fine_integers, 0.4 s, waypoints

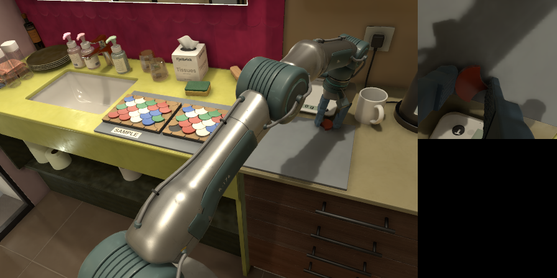R 739 -196 847, -2 17 -98, -17 97 17, 39. Base. Camera -76 -242 1500, 65 37 -67, 40 -91 -12
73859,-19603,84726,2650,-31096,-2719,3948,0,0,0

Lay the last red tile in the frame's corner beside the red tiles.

73897,-19599,84721,2655,-31109,-2698,3364,11,3,0
